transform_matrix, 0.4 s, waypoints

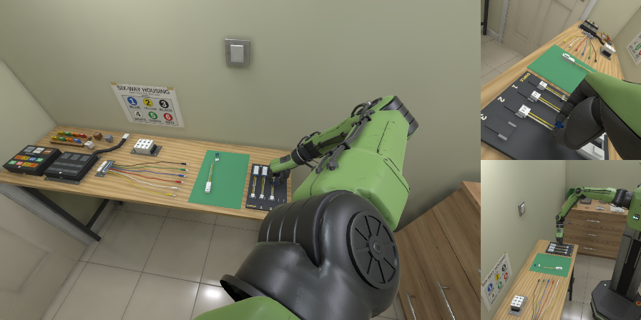R 254 -542 844, 0 12 -99, 88 48 6, 3, tips 16 34 124, 16 60 126, 7 45 63, -11 43 55. Head -55 48. Camera 95 -65 1518, 38 -55 -74, -82 -57 0
matrix: -0.480 0.877 0.005 0.254 0.872 0.476 0.117 -0.542 0.101 0.061 -0.993 0.844; gripper: 0.003; thumb: 0.016 0.034 0.124; index: 0.016 0.060 0.126; middle: 0.007 0.045 0.063; ring: -0.011 0.043 0.055
head: -0.961 0.839

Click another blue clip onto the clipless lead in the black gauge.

matrix: -0.493 0.870 0.002 0.260 0.864 0.489 0.117 -0.540 0.101 0.060 -0.993 0.847; gripper: 0.000; thumb: 0.017 0.045 0.121; index: 0.018 0.049 0.122
